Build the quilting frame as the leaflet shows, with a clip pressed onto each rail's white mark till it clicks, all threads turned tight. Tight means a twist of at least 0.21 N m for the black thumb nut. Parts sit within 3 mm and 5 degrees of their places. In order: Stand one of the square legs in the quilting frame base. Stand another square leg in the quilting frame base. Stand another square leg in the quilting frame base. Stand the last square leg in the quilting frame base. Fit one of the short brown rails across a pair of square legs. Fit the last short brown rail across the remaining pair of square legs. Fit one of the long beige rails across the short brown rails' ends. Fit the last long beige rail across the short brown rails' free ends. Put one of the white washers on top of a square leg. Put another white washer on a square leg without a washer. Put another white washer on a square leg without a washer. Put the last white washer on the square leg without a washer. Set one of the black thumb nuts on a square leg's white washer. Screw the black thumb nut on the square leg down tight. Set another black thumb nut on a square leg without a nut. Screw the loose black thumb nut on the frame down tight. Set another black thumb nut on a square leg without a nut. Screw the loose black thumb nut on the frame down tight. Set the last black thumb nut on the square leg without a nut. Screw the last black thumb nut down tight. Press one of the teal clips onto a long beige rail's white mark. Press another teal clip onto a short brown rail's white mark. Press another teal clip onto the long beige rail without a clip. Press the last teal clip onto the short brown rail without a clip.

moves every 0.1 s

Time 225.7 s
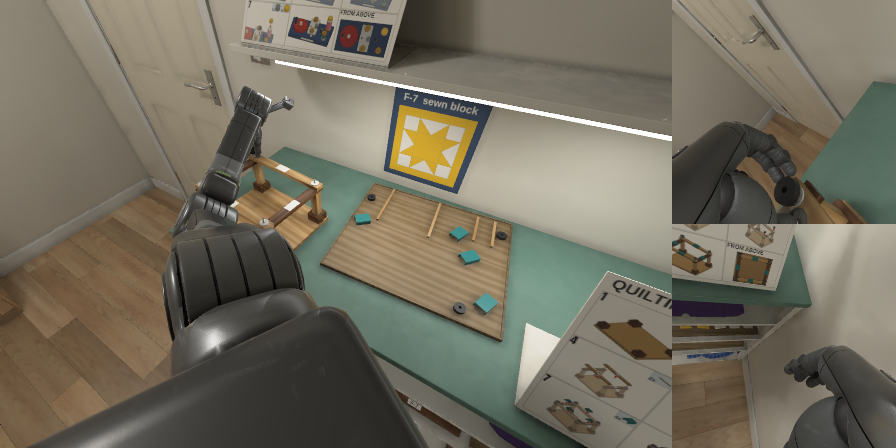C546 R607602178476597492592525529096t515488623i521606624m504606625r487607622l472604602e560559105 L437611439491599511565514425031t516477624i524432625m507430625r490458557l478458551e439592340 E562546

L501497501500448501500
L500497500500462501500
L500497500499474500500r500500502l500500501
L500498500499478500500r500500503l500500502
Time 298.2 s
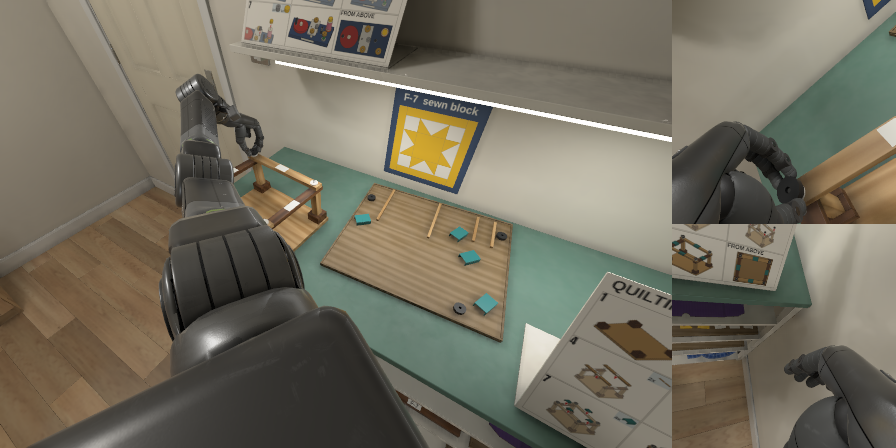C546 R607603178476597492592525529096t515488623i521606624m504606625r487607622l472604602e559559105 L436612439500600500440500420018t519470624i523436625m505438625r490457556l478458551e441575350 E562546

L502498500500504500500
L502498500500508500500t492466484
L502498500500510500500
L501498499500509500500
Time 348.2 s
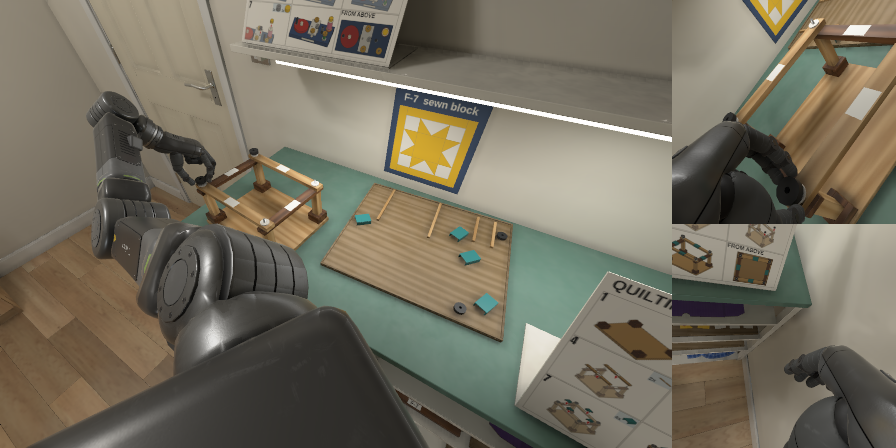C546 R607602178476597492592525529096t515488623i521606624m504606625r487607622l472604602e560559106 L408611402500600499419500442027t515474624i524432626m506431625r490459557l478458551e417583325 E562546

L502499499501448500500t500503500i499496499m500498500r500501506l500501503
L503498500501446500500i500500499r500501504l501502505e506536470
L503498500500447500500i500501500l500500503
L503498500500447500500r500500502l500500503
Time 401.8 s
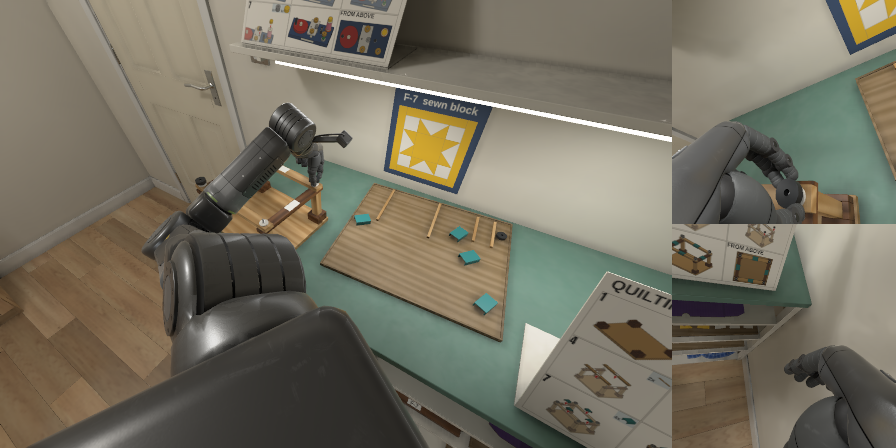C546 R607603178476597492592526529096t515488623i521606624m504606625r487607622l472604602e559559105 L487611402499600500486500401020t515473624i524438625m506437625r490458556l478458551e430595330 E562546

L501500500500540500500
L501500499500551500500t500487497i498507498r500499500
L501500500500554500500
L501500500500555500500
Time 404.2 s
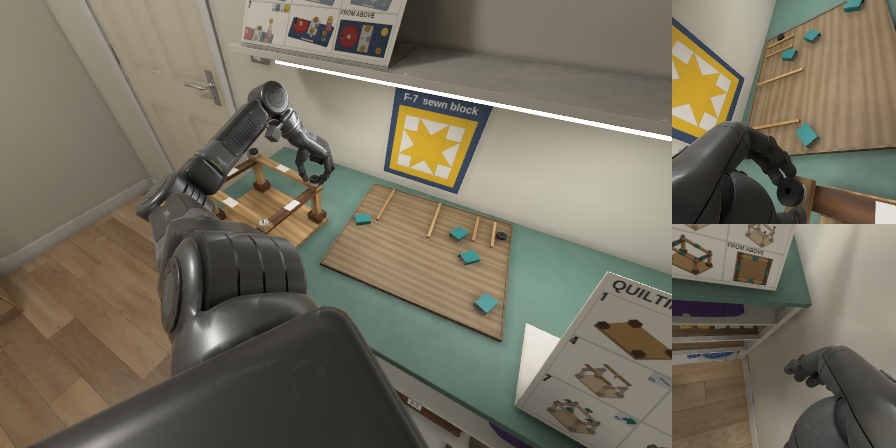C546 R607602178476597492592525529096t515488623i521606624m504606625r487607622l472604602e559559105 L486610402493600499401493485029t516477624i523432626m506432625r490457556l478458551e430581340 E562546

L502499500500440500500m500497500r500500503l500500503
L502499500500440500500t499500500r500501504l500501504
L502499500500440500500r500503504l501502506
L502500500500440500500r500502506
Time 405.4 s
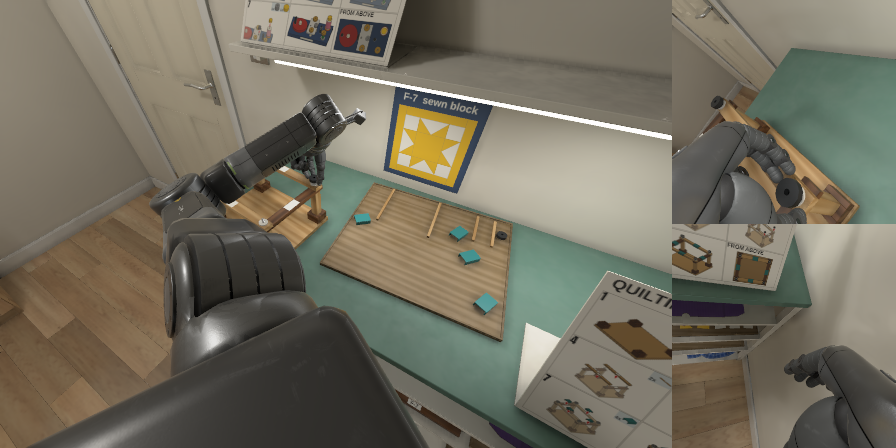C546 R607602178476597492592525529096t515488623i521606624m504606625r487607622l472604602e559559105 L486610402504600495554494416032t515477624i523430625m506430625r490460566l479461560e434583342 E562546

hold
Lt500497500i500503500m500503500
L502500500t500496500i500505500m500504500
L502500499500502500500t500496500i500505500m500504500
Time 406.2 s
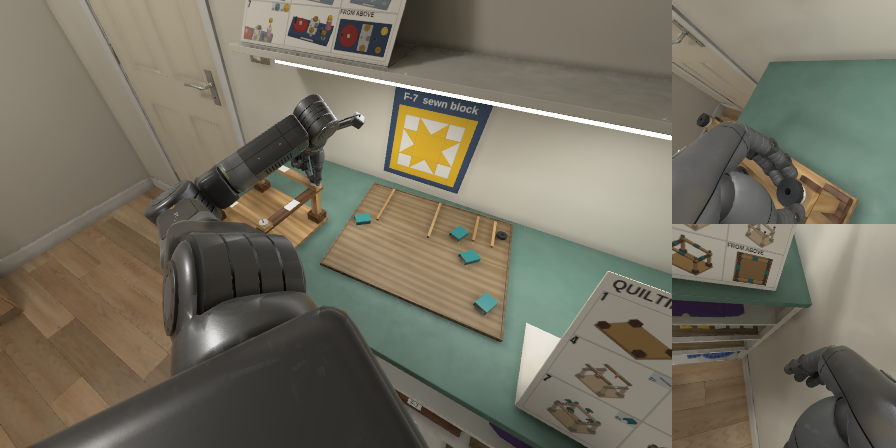C546 R607602178476597492592526529096t515488623i521606624m504606625r487607622l472604602e559559105 L486610401503600493529492405023t515473624i524435626m507434626r490460566l479461560e432585340 E562546

L501500499500559500500t501489497i499506498m499505498r500500497l500500497
L501499499501561500500t501485496i499509497m499507497
L501500500501561500500r500500497l501500497
L501499500500561500500t500486496i498510497m500508497r500500497l501499497
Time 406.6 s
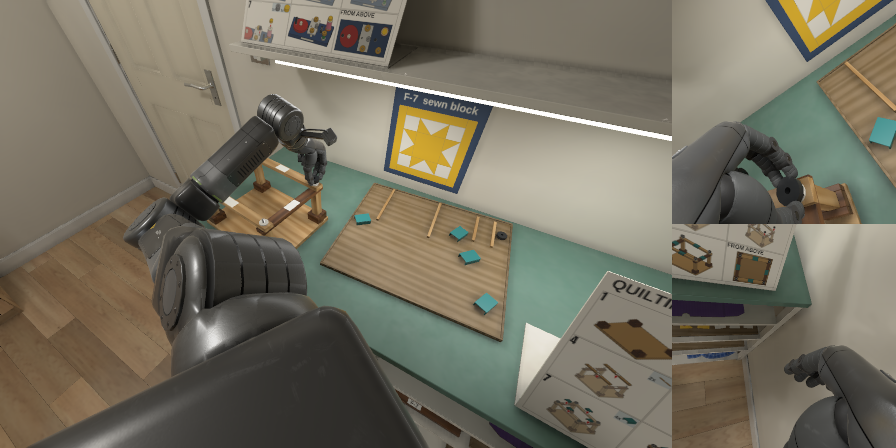C546 R607602178476597493592525529096t515488623i521606624m504606625r487607622l472604602e560559105 L486610401496600494448493415020t516471624i524436625m506436625r490460563l479461556e426588332 E562546

L501499500500561499500r500500497
L501499500500562499500m500507498r500500497l500500498
L501499501500561499500r500500497l500500498
L502499501500561500500
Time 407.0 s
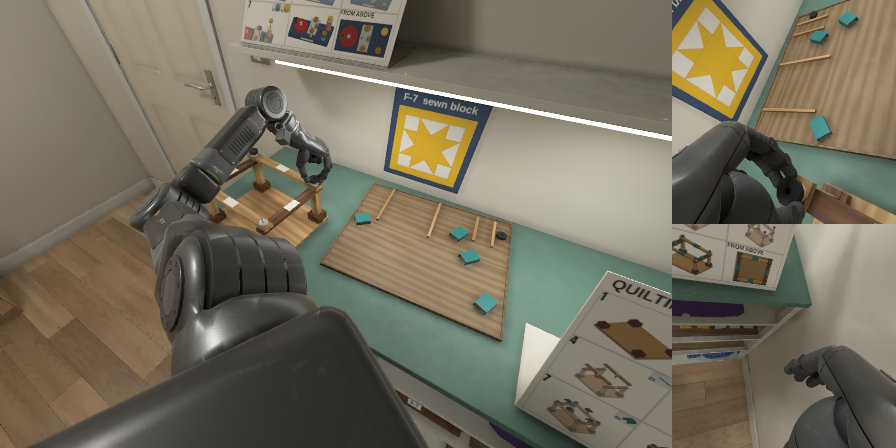C546 R607602178476597493592525529096t515488623i521606624m504606625r487607622l472604602e560559105 L486610401493600498402493483020t516471624i523436625m506436625r491460559l479460553e428584337 E562546

L502499500500561500500
L501499500500560500500r499499498l500499498e522460532
L501499500500560500500
L501498500500555500500
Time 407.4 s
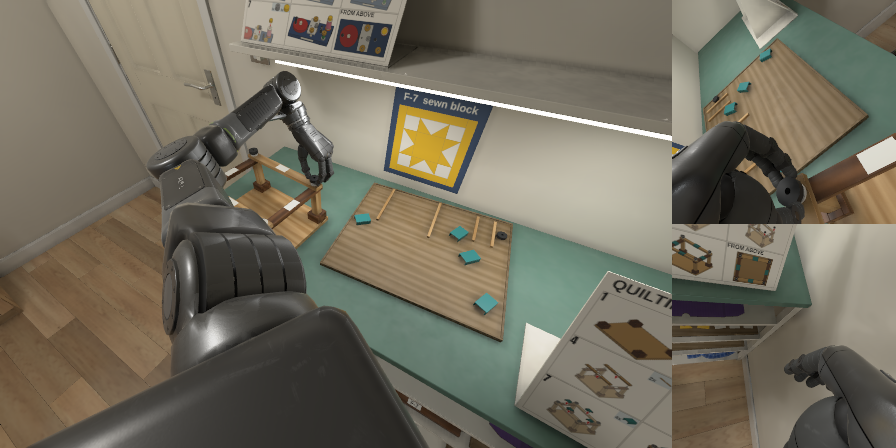C546 R607602178476597492592526529096t515488623i521606624m504606625r487607622l472604602e559559105 L486610401494600504422493562020t516471624i523436625m506436625r490459557l479459552e437568349 E562546

L500498501500535499500i499509498r500498499l500499499
hold
L501499500500502500500
hold
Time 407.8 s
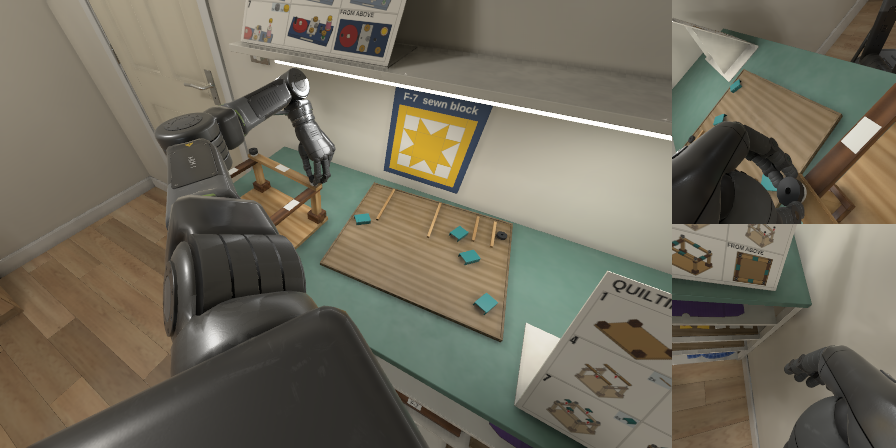C546 R607602178476597492592525529096t515488623i521606624m504606625r487607622l472604602e559559105 L486610402496600505436494577020t516471624i524436626m506436625r490458556l478459551e442560353 E562546

L501499500
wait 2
Lt499486496r500499500
L502499499500499500500t500493499i499504499m500503499
L502499499500495500500t501500500i500499500m500499500r500501500
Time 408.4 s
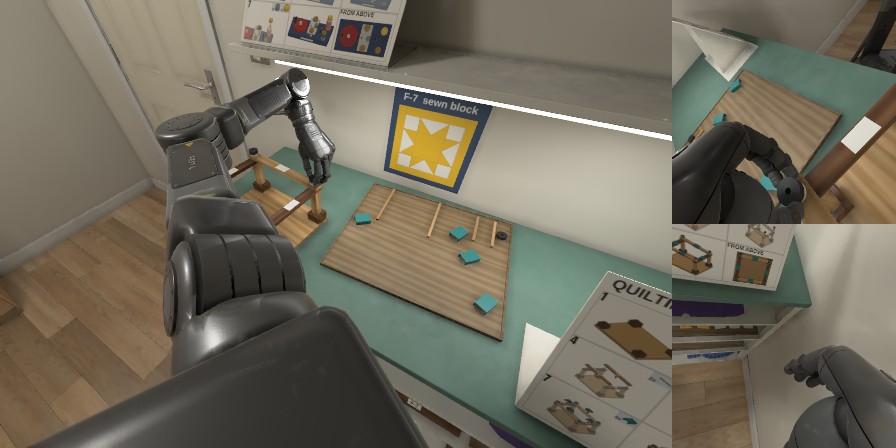C546 R607602178476597492592525529096t515488623i521606624m504606625r487607622l472604602e559559105 L486610402496600505436494576020t515472624i524436626m506436625r490457556l478459551e442560353 E562546

L502499500498475498500t500501500r500501500e486526487
L501500500497454495500t500501500i500498500m500498500
L500500500497442495500t500502500i500498500m500498500e470553465
L500500499499440497500t501503500i500497500m500496500
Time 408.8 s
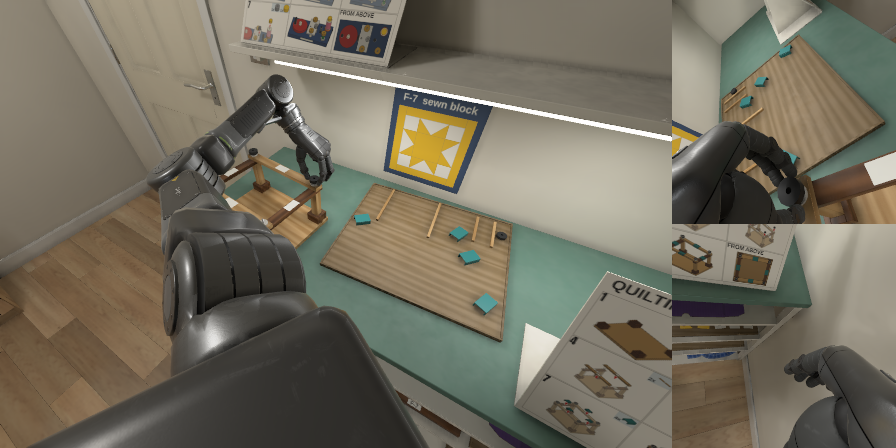C546 R607602178476597492592526529096t515488623i521606624m504606625r487607622l472604602e559559105 L486611401499600500406499534025t515474624i524433626m506434625r490458556l478459551e434575345 E562546

L501498499500440499500t501504500i500496500
L501499499500439500500t500502500i500496500m500497500r500501502l500501502
L502499500500441500500r500501506l500502505
L502499500500442500500i500499499r500501506l500501504
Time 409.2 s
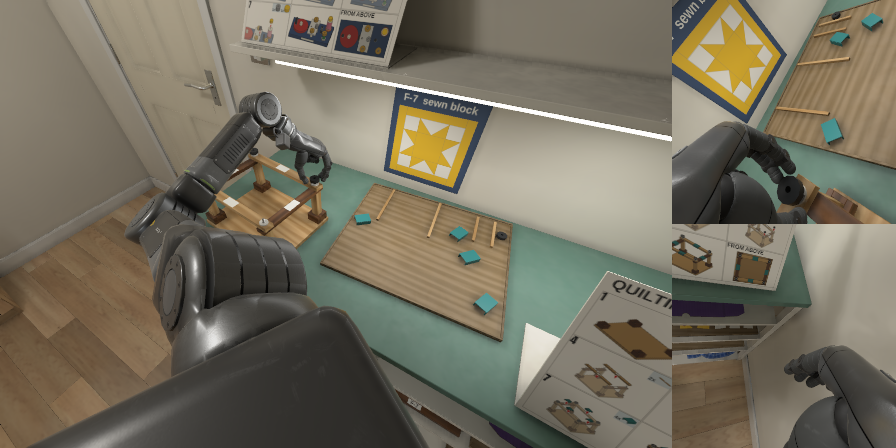C546 R607602178476597493592525529096t515488623i521606624m504606625r487607622l472604602e560559106 L486611402500600500412500453032t516477624i524429626m506430625r490459558l478460553e425588332 E562546

L503499500500442500500i500501499
L502500499500442500500r500500502l501501503
L502500500500441500500r500500502
L502500500500441500500l501501503e512492519
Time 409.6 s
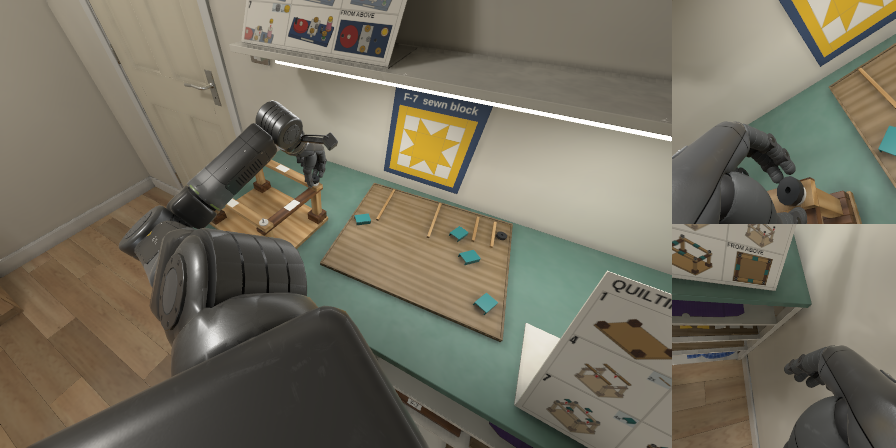C546 R607602178476597493592525529096t515488623i521606624m504606625r487607622l472604602e560559106 L486610401501600500473500404032t516477624i524430625m506430625r490459563l479461557e425590329 E562546

L502499501500440501500r500500502
L501499501500441501500r500500502l500500502
L500499501500458501500
L500499501
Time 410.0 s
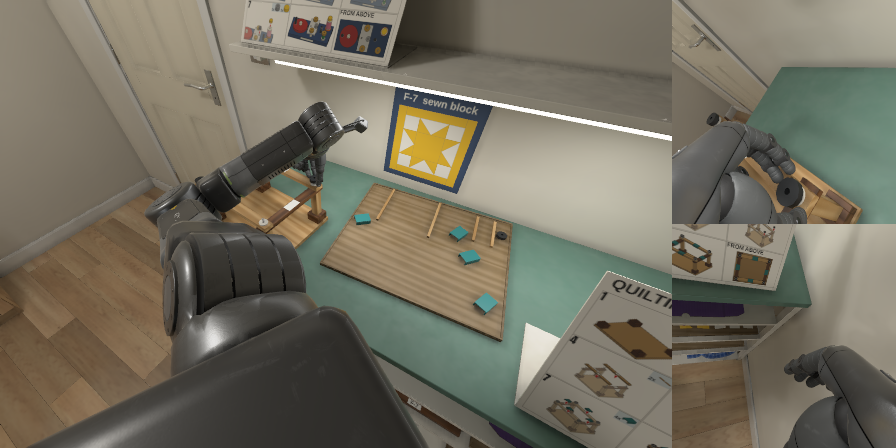C546 R607602178476597492592526529096t515488623i521606624m504606625r487607622l472604602e559559105 L486610401501600501546501411032t516477624i524430625m506430625r490459566l479461559e433585340 E562546

L500500500499496501500
hold
hold
L501499500
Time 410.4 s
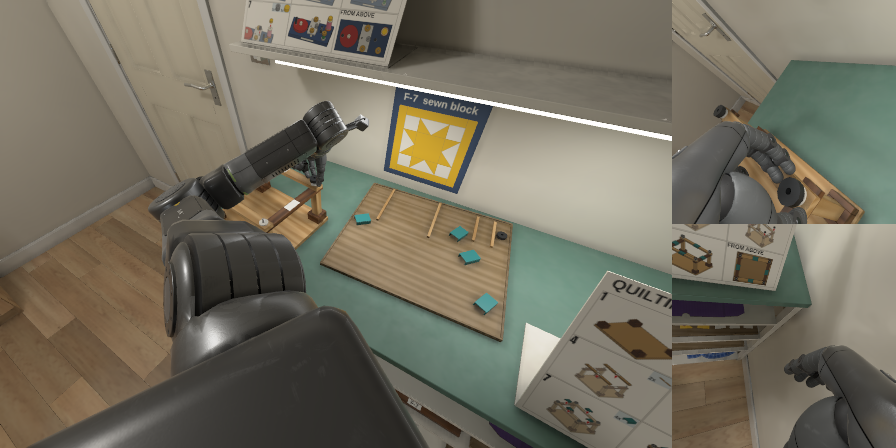C546 R607602178476597493592525529096t515488623i521606624m504606625r487607622l472604602e559559105 L486610401500600501549501413032t516477624i524430625m506430625r490459566l479461560e433584341 E562546

Lt499498500m500502500
Lt499495500i500504500m500505500
L501500500500501500500
L501500500500503500500t500495500i500504500m500505500
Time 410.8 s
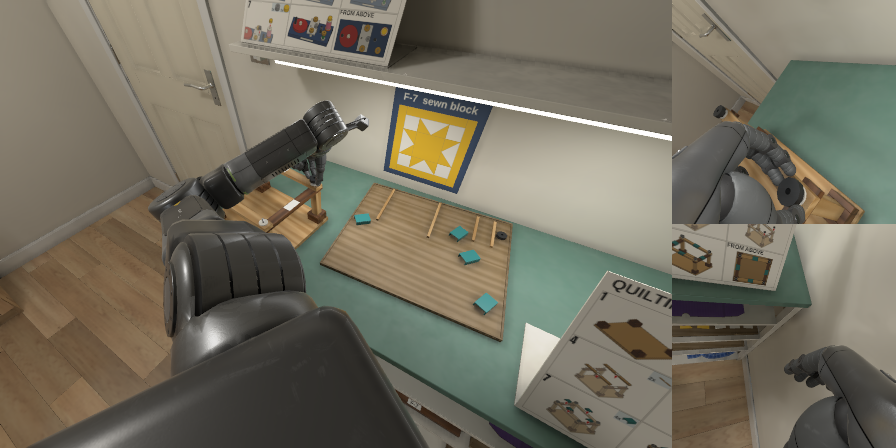C546 R607602178476597493592526529096t515488623i521606624m504606625r487607622l472604602e559559105 L486610401500600501549500413026t515474624i524432625m506433625r490459566l479461560e433584341 E562546

L501500500500506500500t500498500i500504500m500502500
L501501500499523500500t500501500i500504500m501500500e487505486
L501501499499543500500t500499499i500499500m500501499
L500501499500557500500t501493498i499500499m500504498
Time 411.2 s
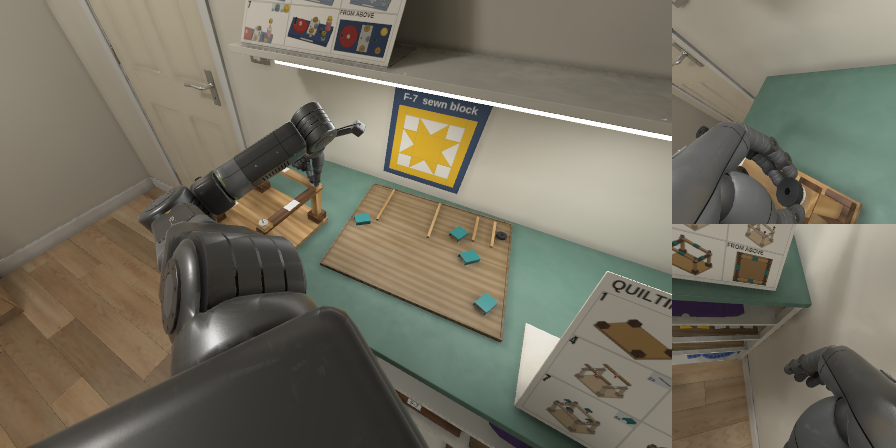C546 R607602178476597492592526529096t515488623i521606624m504606625r487607622l472604602e559559105 L486611401500600499520499402024t515473625i524435625m506434626r490459566l479461560e429587336 E562546

L500500499501561500500t501487497i499504499m500507498r500500497l501499498
L500499500501560500500t501484496i499508498m500509497
L501499501500558499500i499509498l501500497
L501499501500558499500t500486496r500500497l500500497
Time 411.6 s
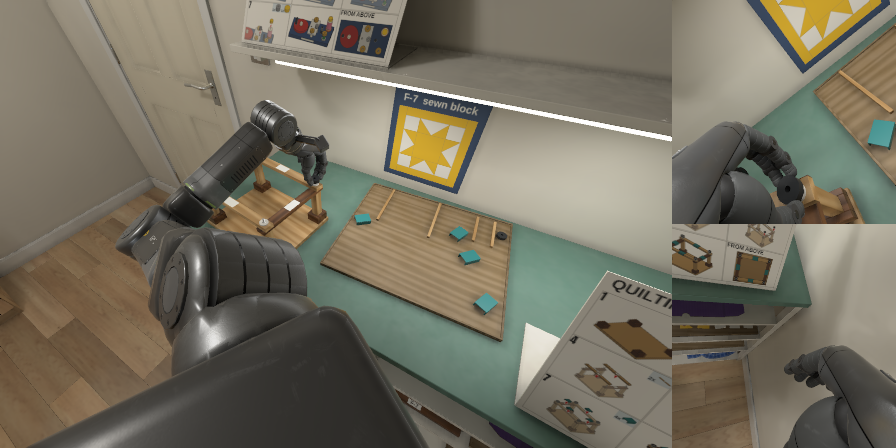C546 R607602178476597493592525529096t515488623i521606624m504606625r487607622l472604602e560559106 L486611401499600500441499419020t516470624i524434625m506435625r490459563l479461557e423589328 E562546

L501499501500558499500
L501499501500559499500r500500497l500500498
L501499501500560500500t499486496r500500497l500499498
L502499501500561500500
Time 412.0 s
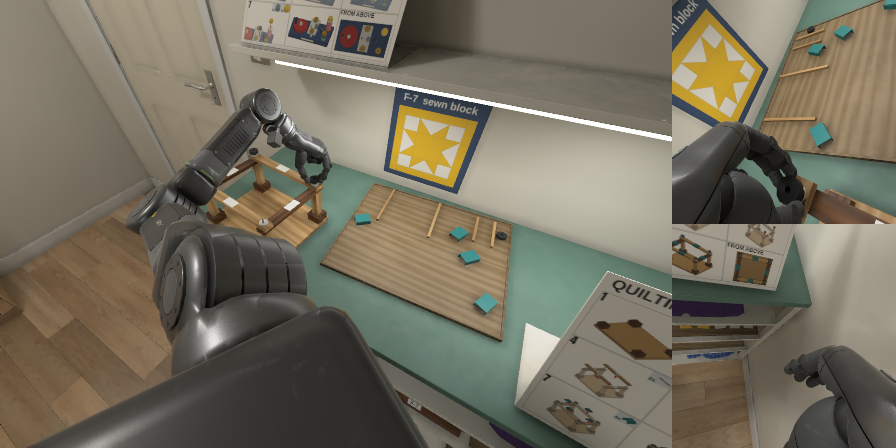C546 R607602178476597492592526529096t515488623i521606624m504606625r487607622l472604602e560559105 L486611401500600499401500488020t516470624i524435625m506435625r491460560l479460554e428582337 E562546

L502499501500560500500r500499497l500499498
L502499500500559499500e529448537
L501499500500558499500
L501498501500545500500i499507498r499499499l500499498
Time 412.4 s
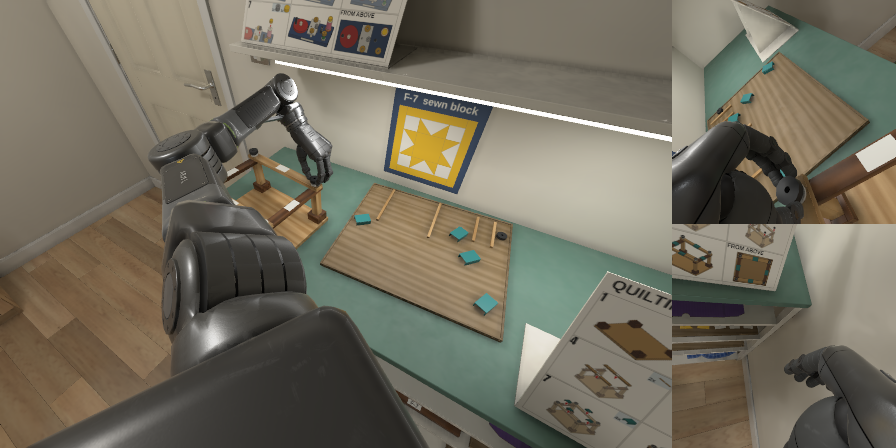C546 R607602178476597492592525529096t515488623i521606624m504606625r487607622l472604602e560559105 L486611401500600499418501558020t515471624i524435625m506436625r491459557l479459552e440562352 E562546

L500497501501524500500
hold
Lr500499499
L501499500500500500500
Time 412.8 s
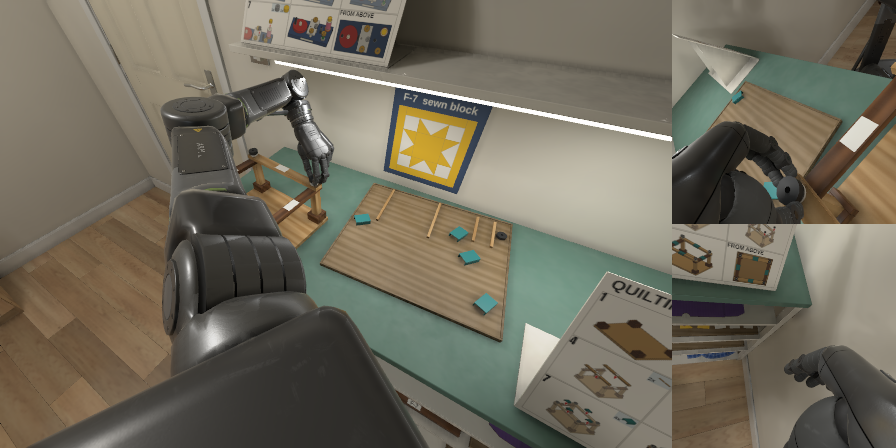C546 R607603178476597492592526529096t515488623i521606624m504606625r487607622l472604602e559559105 L486611402500600500440500580020t515471624i524435625m506435625r490458556l478459551e445554355 E562546

hold
hold
hold
hold
hold
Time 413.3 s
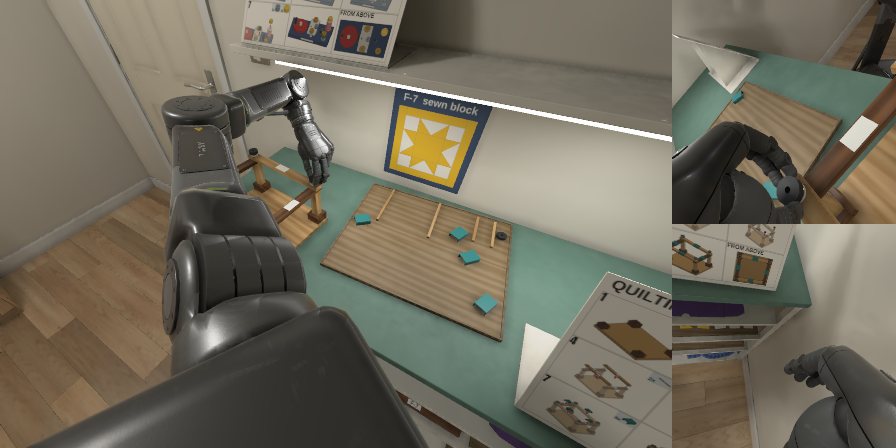C546 R607603178476597492592525529096t515488623i521606624m504606625r487607622l472604602e559559105 L486611402500600500440500580020t515471624i524435625m506436625r490457556l478459551e445553355 E562546

L502499499500499500500t500492498i499504499m500504498
L502499499500495500500t500499500i500501500m500501500
L503500498500477500500t500501500i500499500m500499500e479534487
L503500498500457500500t500501500i500498500m500499500
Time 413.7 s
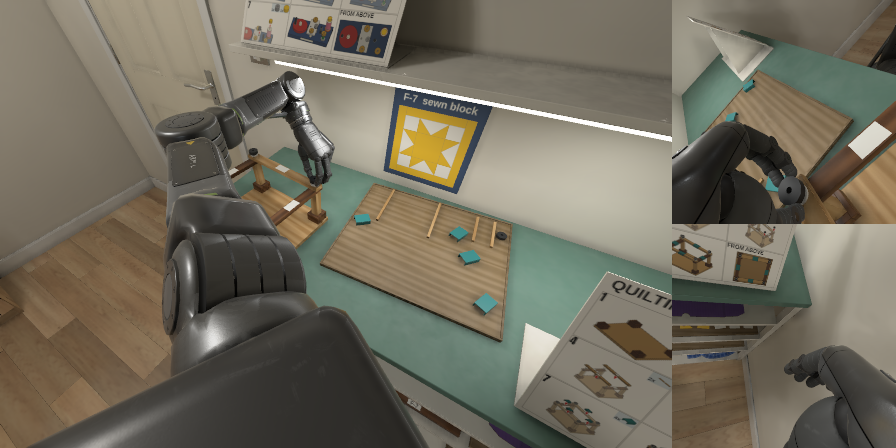C546 R607603178476597492592526529096t515488623i521606624m504606625r487607622l472604602e559559105 L486611401500600500426500567023t515473625i524434625m506435625r490457556l478459551e442559353 E562546

L499499499500444501500t500501500i500497500m500497500e463558465
L499498500500439500500t501502500i500497500m500496500
L501498499500439500500t501503500m500496500e470537462
L502499499500439500500r500501502l500501502
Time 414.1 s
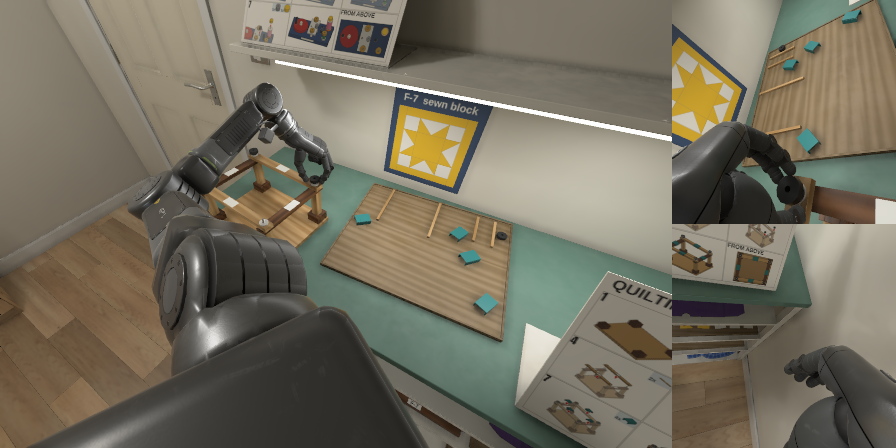C546 R607602178476597492592525529096t515488623i521606624m504606625r487607622l472604602e560559105 L486611401500600499401500489029t515475625i524431625m506431625r490457556l478459551e428579339 E562546

L503499499500441500500i500499500r500503503l500502505
L502499499500442500500r500502506l500501504e490525474
L502499499500443500500r500501504l501502504
L502500500500443500500r500500503l501501504
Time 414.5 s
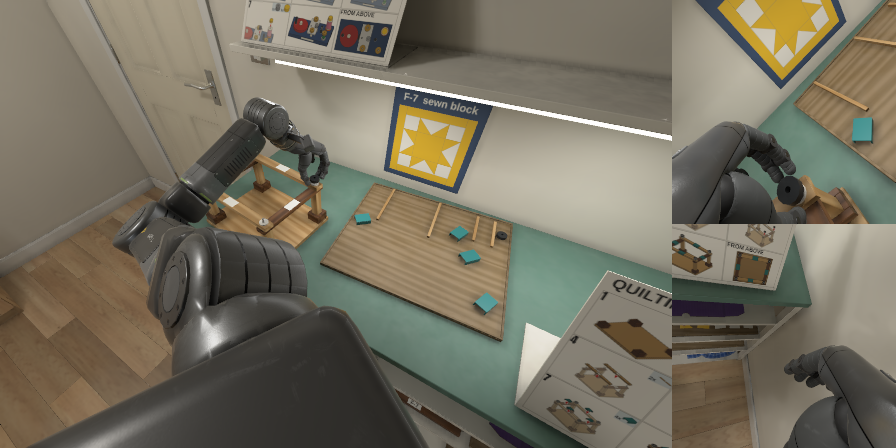C546 R607602178476597492592526529096t515488623i521606624m504606625r487607622l472604602e560559106 L486610401500600499432500427031t515476624i524430625m506430625r490460561l478460555e423588329 E562546

L503500501501441500500r500500502l501501504
L503500501500441500500r500500502
L502499501500442500500r500500502
L501499501500445501500r500500502e519482530
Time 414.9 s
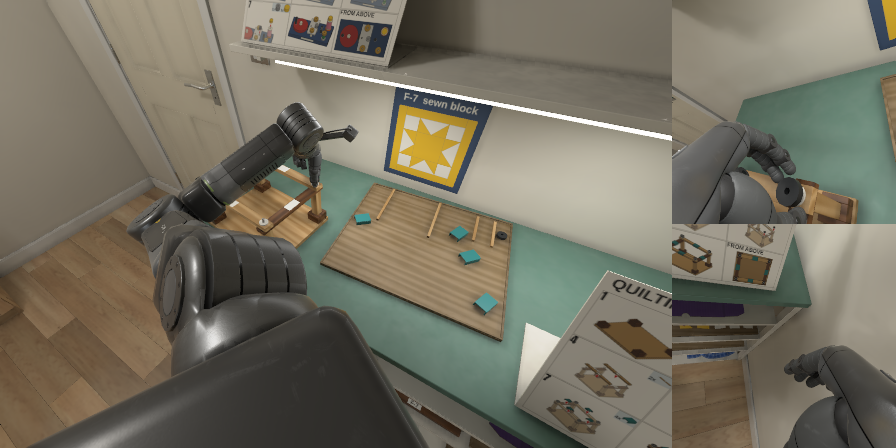C546 R607602178476597492592525529096t515488623i521606624m504606625r487607622l472604602e560559106 L486610401502600500515500401031t515476624i524430625m506430625r490460564l479461559e427588333 E562546

L501499501500455502500r500500502
L500499500500474502500
L500500500r500500501
hold
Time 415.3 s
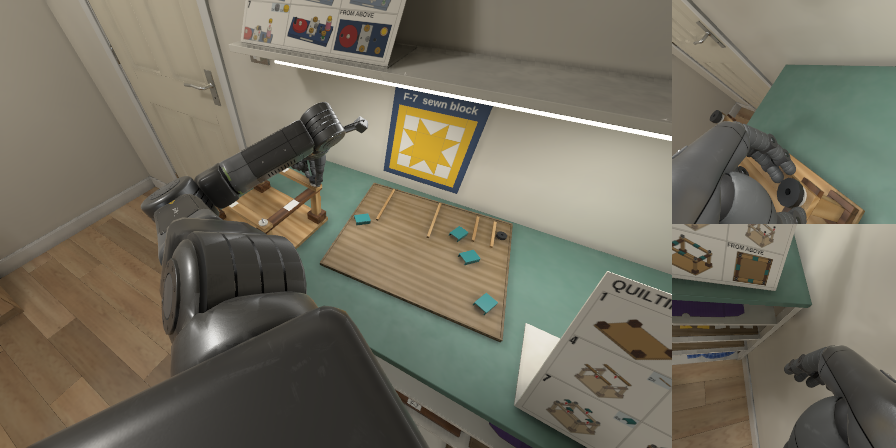C546 R607602178476597492592526529096t515488623i521606624m504606625r487607622l472604602e559559105 L486610401500600501545501411031t515476624i524430625m506430625r490460566l479461559e431583340 E562546

L501500500499500500500
Lt500498500i500501500m500502500
Lt500495500i500505500m500505500
L501500500500501500500t500495500m500505500
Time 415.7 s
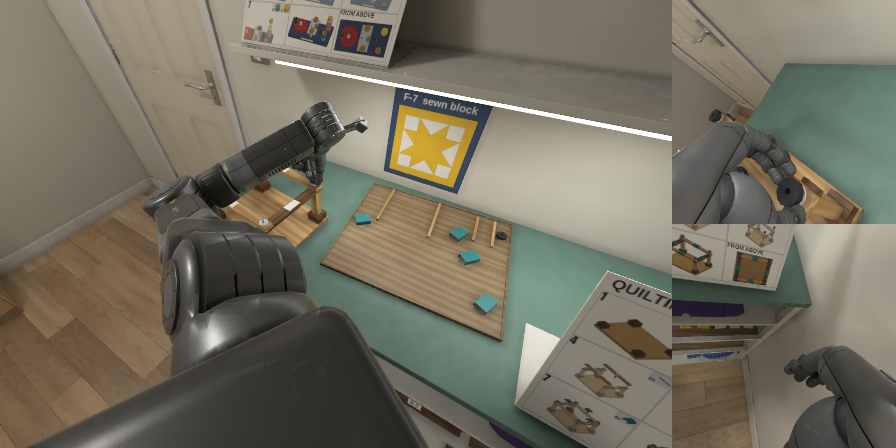C546 R607602178476597493592525529096t515488623i521606624m504606625r487607622l472604602e559559105 L486611401500600500545500411025t515473624i524433625m506433625r490460566l479461559e432583341 E562546

L501500500500503500500t500495500i500505500m500505500
L501500499500506500500t499500500i500505500m500501500
L501500499500522500500t500498500i499501500m500501500
L501500499500541500500t500492498i499503499m500504498r500500499l500499499e481512475
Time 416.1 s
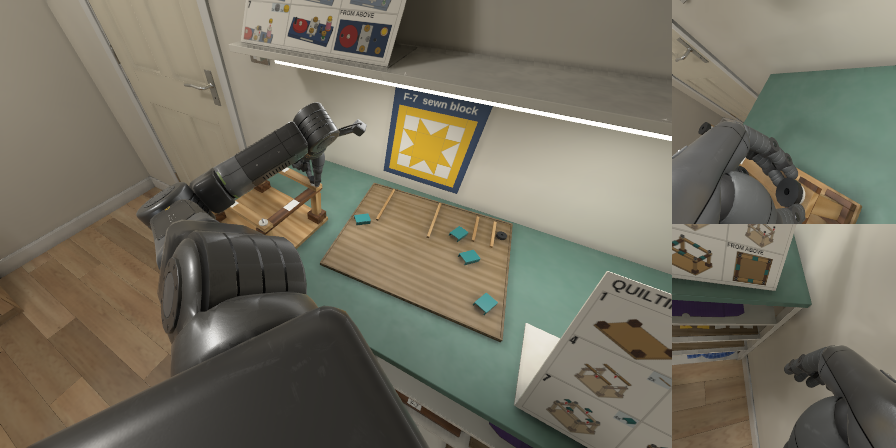C546 R607602178476597492592526529096t515488623i521606624m504606625r487607622l472604602e559559105 L486611401501600500533500406023t515473625i524436626m506434626r490460566l479461559e430585338 E562546

L500500499500554500500t501485496i499505498m500507497r500500497l500500498
L500499500500557500500t501484495i499507498m500508497l501500497
L500499500500557500500r500500497l501499497
L500499501501557500500i499509497m500508497r500500497l501499497
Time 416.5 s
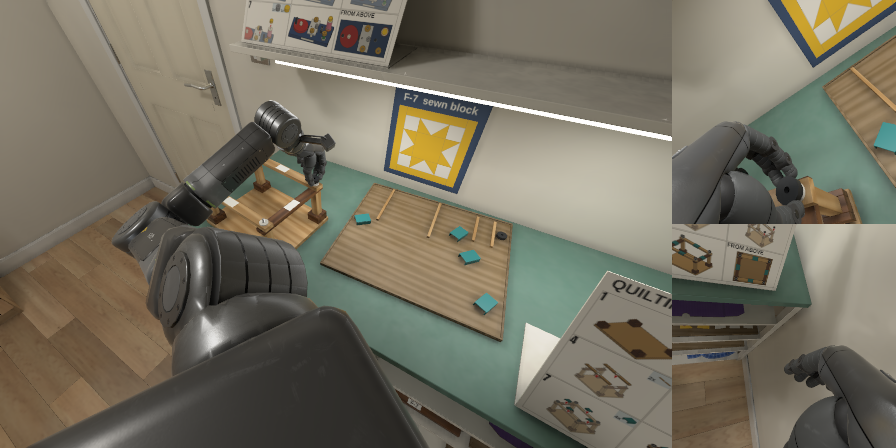C546 R607602178476597493592525529096t515488623i521606624m504606625r487607622l472604602e560559106 L486611401500600499450499413020t516470624i524435625m506435625r490460562l479460556e423588329 E562546

L501499501500558499500r500500497
L501499501500558499500r500500497l500500498
L501499501500557499500
L501499501500557499500i498507498r500499497l500500498
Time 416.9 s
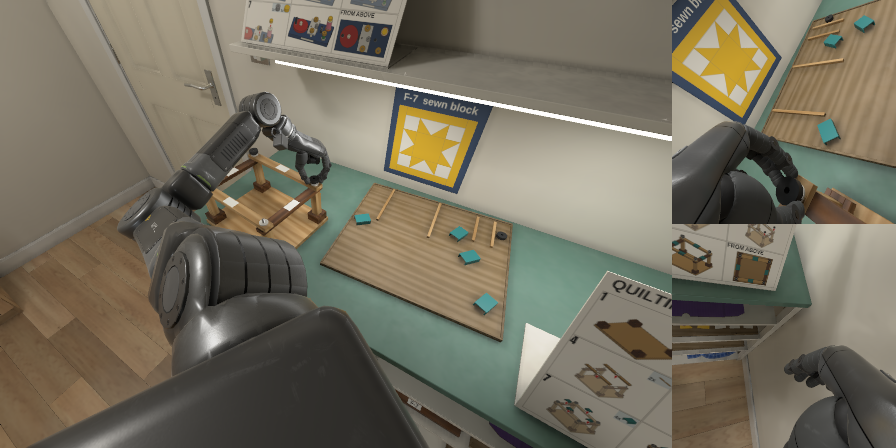C546 R607602178476597493592525529096t515488623i521606624m504606625r487607622l472604602e560559105 L486611401500600500403500476020t516471624i524436625m507435625r490460559l479460554e425584333 E562546

L501499501500558500500
L502499501500557500500e525461537
L502499501500558500500t500485496r499499499l500499499
L501499501500556500500e534443535
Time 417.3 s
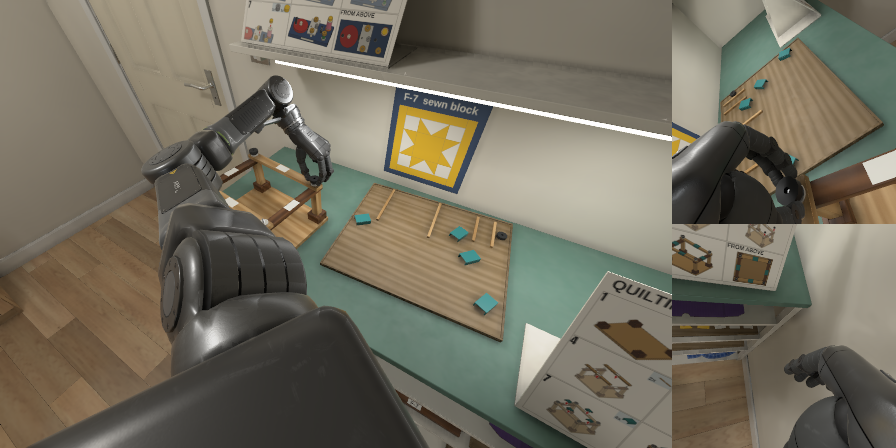C546 R607602178476597492592525529096t515488623i521606624m504606625r487607622l472604602e560559105 L486611401500600499415500553020t516471624i524436625m507435625r490459557l479460552e435570348 E562546

L501498501500539500500
L501498501501518500500r500499499l500499499
hold
hold
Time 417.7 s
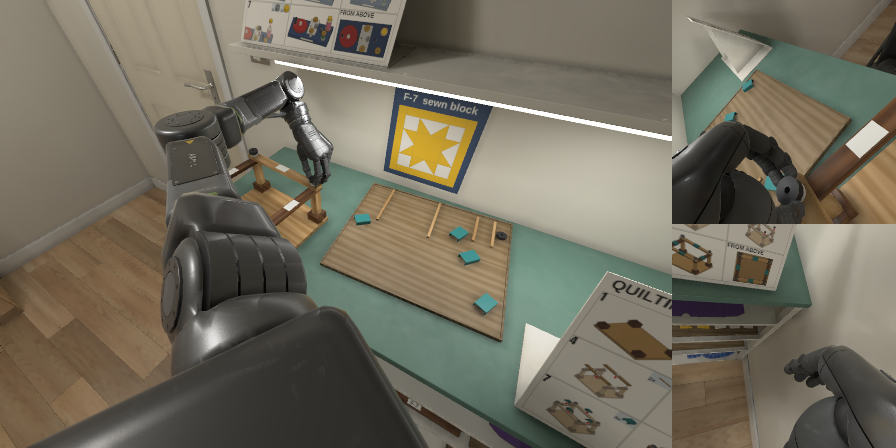C546 R607602178476597492592526529096t515488623i521606624m504606625r487607622l472604602e559559105 L486611402500600500431500572020t516470624i524436625m507435625r490458556l478458551e442558354 E562546

hold
L501499500500499500500t499491498i499505499m500505499
L502499499500494500500t500498500i500501500m500501500
L502499499500475500500t500501500i500499500m500499500e480526485
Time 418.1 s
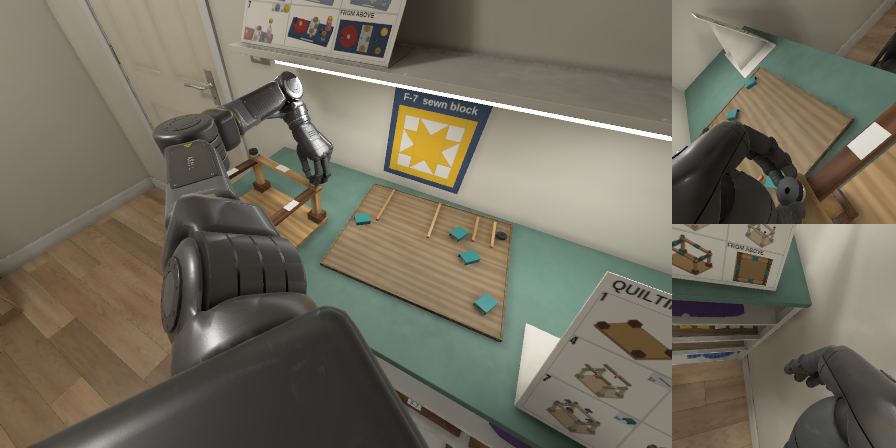C546 R607602178476597492592525529096t515488623i521606624m504606625r487607622l472604602e559559105 L486611402500600500429500570021t516471625i524435625m507435625r490458556l478458551e441560353 E562546

L502499499500455500500t500501500i500498500m500498500
L500499499500442500500t500501500i500498500m500498500
L501499499500439500500t501502500i500497500m500497500e468541462
L501499499500439500500t501503500i500497500m500497500
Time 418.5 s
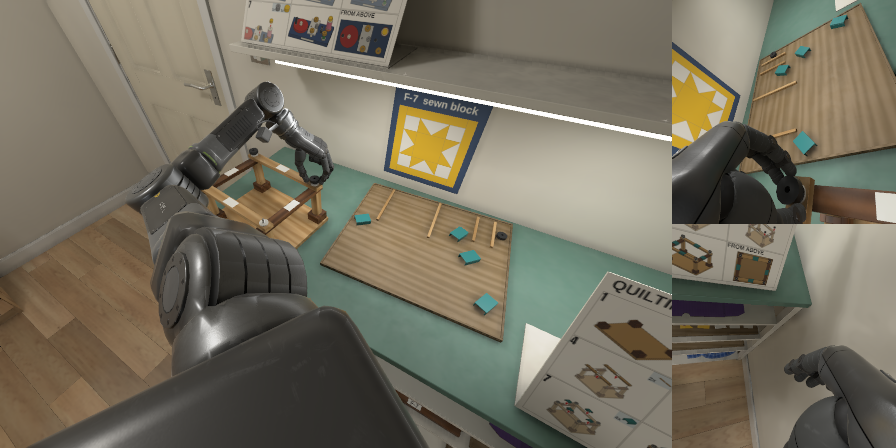C546 R607602178476597492592525529096t515488623i521606624m504606625r487607622l472604602e560559105 L486611402500600500400500496027t516474625i524432625m507432625r490458556l478458551e428577340 E562546

L502499499500440500500
L503499499500443500500t499502500r500502503l500501501e485520472
L503499499500444500500r500502506l501502505
L502499500500444500500r500500505l500501504
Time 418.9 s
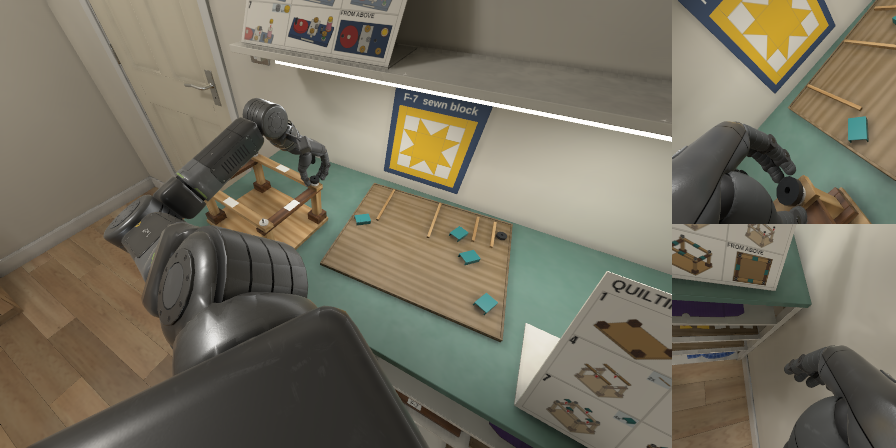C546 R607602178476597493592526529096t515488623i521606624m504606625r487607622l472604602e560559106 L486611401500600500434500425031t516476625i524430625m507430626r490460560l478460554e421585329 E562546

L502500500500445500500r500500503l500501503
L502500500500444500500r500500502l501502503
L502500501500442500500r500500502l501502503
L502500501500440500500r500500502
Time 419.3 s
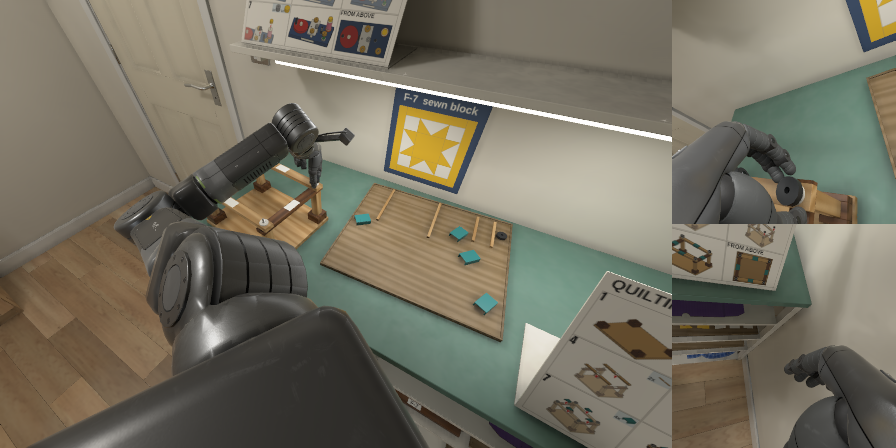C546 R607602178476597492592525529096t515488623i521606624m504606625r487607622l472604602e560559106 L486611401501600500495500400031t516476625i524430625m507430626r490460563l479462557e424585332 E562546

L501500501500439501500r500500502e527477538
L500499501500453502500r500500502l500499501
L499498501500476502500r500500502
Ll500499501
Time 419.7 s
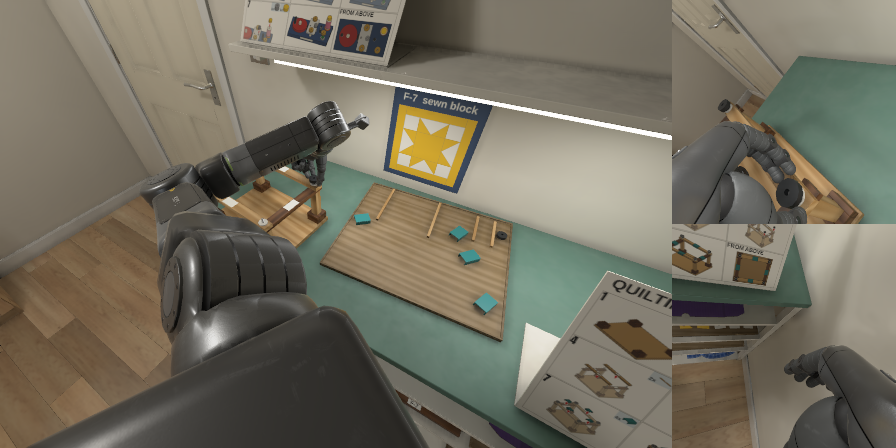C546 R606602178476597492592526529096t515488623i521606624m504606625r487607622l472604602e559559105 L486610401500600501556501417031t516476625i524430625m507430626r490459565l479461559e431578343 E562546

hold
hold
hold
hold
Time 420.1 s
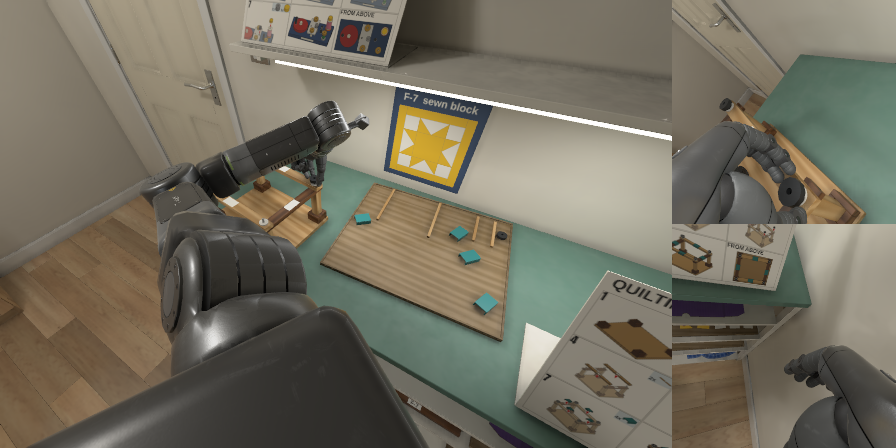C546 R607602178476597493592525529096t515488623i521606624m504606625r487607622l472604602e559559105 L486610401500600501556501417031t516476625i524430625m507430626r490459566l479461559e432577343 E562546

L502501500
L502501500
hold
hold
L501499500499501500500t499495500i500504500m500504500
